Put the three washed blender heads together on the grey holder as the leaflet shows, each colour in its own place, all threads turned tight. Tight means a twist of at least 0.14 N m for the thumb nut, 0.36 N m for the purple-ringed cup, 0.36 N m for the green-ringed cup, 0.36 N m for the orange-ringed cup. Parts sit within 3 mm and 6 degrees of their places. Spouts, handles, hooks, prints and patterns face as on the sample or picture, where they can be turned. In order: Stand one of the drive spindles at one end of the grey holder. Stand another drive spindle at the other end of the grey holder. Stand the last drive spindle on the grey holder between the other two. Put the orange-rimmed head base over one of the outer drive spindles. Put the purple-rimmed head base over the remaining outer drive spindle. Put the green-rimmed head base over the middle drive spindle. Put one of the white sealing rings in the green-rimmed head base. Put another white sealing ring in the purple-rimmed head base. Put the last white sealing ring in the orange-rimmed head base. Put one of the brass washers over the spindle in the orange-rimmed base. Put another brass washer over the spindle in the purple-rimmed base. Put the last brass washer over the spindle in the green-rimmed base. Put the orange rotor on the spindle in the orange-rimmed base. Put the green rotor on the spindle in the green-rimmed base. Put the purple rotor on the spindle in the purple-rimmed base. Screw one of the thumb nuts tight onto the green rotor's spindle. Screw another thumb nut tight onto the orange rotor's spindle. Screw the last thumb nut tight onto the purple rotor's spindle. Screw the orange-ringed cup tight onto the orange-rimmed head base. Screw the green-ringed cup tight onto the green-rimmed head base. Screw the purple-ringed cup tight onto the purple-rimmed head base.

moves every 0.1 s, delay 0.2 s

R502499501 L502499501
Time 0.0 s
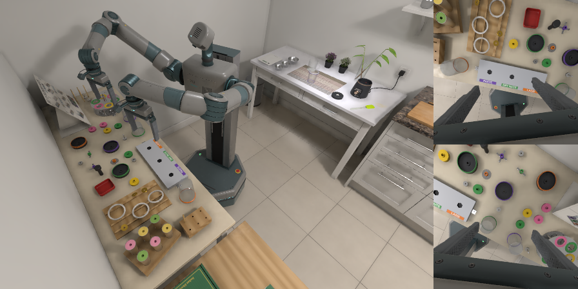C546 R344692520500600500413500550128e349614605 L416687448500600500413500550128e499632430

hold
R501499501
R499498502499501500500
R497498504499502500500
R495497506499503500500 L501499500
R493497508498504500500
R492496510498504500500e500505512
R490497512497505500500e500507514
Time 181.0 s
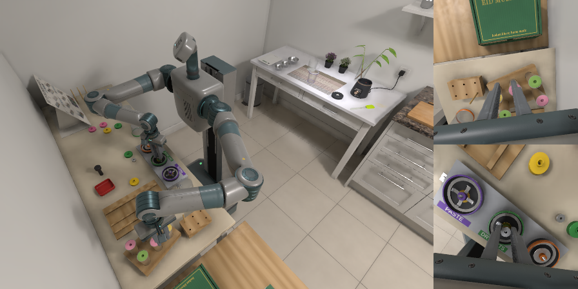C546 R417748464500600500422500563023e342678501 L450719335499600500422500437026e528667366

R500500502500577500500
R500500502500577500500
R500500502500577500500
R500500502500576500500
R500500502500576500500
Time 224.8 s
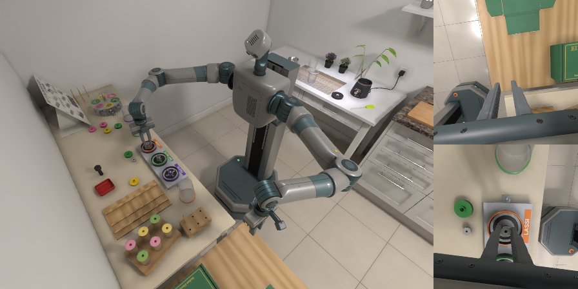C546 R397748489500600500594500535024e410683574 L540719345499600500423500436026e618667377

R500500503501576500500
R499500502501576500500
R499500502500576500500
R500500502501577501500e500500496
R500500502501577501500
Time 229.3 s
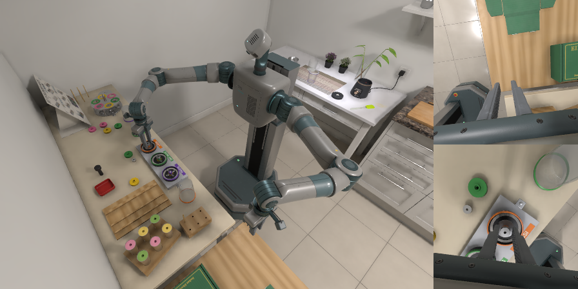C546 R397748489500600500511500599030e410682574 L540719345499600500423500436026e618667377

R500499502500424500500
R501499502500423500500
R501499501500425500500
R501499501500442500500e500497497
R500500501500465500488
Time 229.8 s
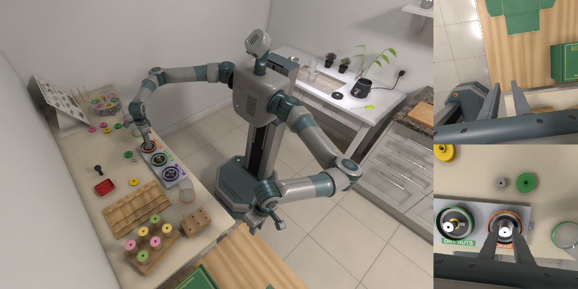C546 R397748489500600500426500567030e410681574 L540719345499600500423500436026e618667377

hold
hold
hold
R500500501500502500500
R500500501500519500500
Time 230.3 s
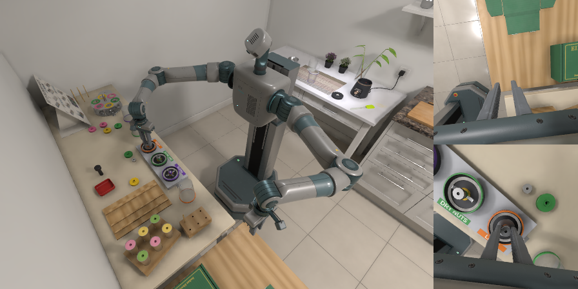C546 R397748489500600500405500532024e410680574 L540719345499600500423500436026e618666377

R500500501500542500500
R501500501500561500500
R500500501500571500500
R500500501500574500500e500502499
R500500501500576500500
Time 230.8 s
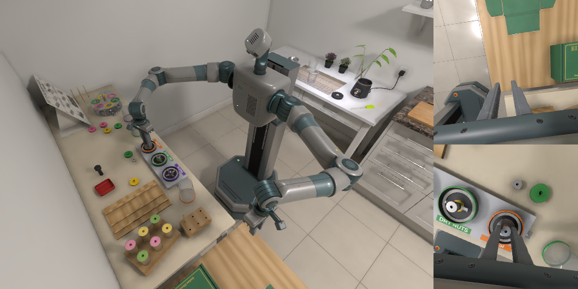C546 R397748489500600500436500577024e410681574 L540719345499600500423500436026e618666377

R499500502500576501500
R499500502500577501500
R499500502500576501500
R499500502500577500500e500501498
R500500502500576500500
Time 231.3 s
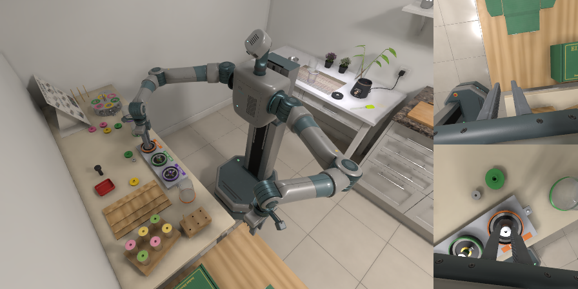C546 R397748489500600500525500597024e410682573 L540719345499600500423500436026e618667377

R500500502500577500500
R500500502500576500500
R500500502500576500500
R500500502500576501500
R500500503501577501500
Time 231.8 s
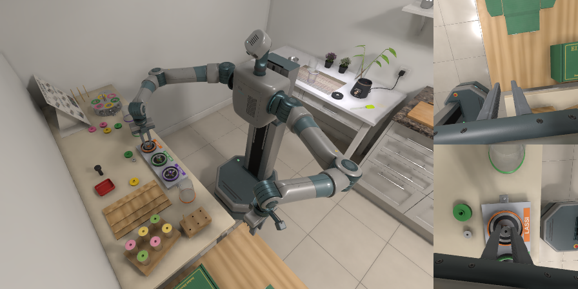C546 R397748489500600500596500527024e410683573 L540719345499600500423500436026e618667377

R500500502501577500500
R500500502500577500500e500501497
R500500502500576500500
R500500502500576501500
R500500502501576500500
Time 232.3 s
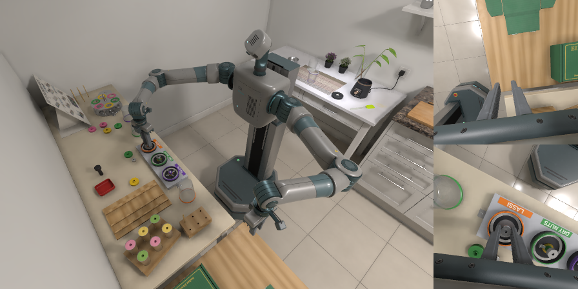C546 R397748489501600500571500429023e410684574 L540719345499600500423500436026e618667377

R500500503501577500500
R500500503501577500500
R500500503501577500500
R500500503501576500500
R500500502501576500500
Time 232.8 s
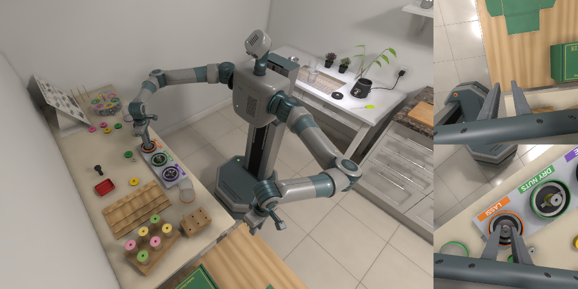C546 R397748489500600499473500404023e410686574 L540719345499600500423500436026e618667377

R500500502501576500500e500501495
R500500502501564500500
R500500502500542500500
hold
hold
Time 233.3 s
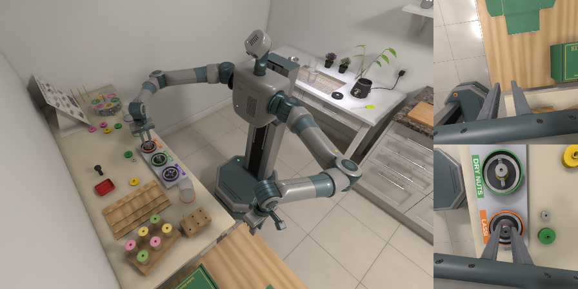C546 R397748489500600500403500474023e410686573 L540719345499600500423500436026e618667377

hold
hold
hold
R500500501501500500510
R500500501501500500507
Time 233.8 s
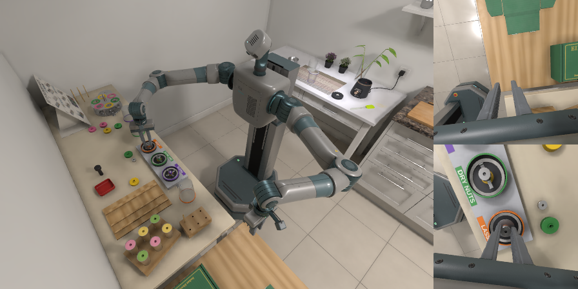C546 R397748489501600499402500480023e410686574 L540719345499600500423500436026e618667377

hold
hold
R501499501500487500500
R501499501499465500500
R501499501499444500500
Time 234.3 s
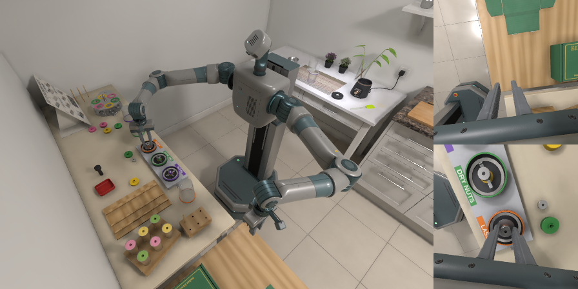C546 R397748489501600500403501474030e410686573 L539719345499600500423500436026e618667377

R500499502499432500500
R500499501500427500500
R500499501500425500500
R501499501500425500500
R501499501499424500500
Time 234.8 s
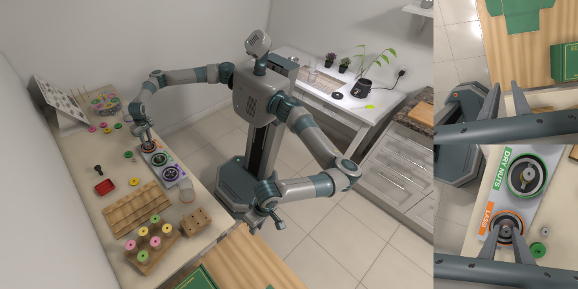C546 R397748489501600501464501407030e410686573 L540719345499600500423500436026e618667377

R500499501499424500500
R500499501499424500500e500496500
R500499501500424500500
R500499501500424500500
R501499501500424500500
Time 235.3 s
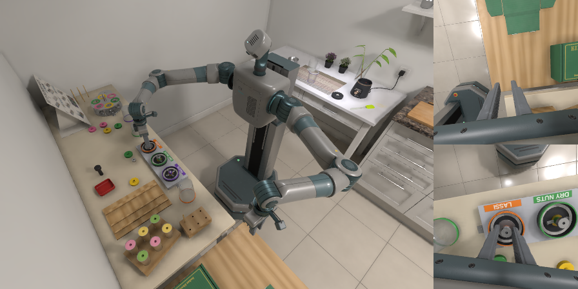C546 R397748489500600500563500422030e410684573 L539719345499600500423500436026e618667377

R501499501500425500500
R501499501499426500500
R500499502499443500500
R500499502500466500488
R500500501500485500500
